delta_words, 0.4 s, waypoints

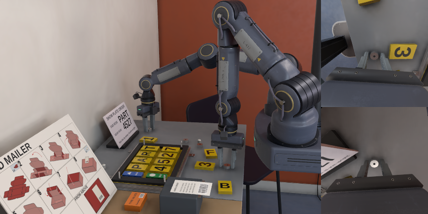R -75 597 1683, 0 100 0, 66 0 75, 35. L 225 596 1255, 0 100 0, -92 0 39, 35. Base. Camera 1413, -1 28 96, 100 4 0

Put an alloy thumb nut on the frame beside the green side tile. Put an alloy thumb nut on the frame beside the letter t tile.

R right 0 tipaway 0 close 35 L right 0 tipaway 0 close 35 B500500500
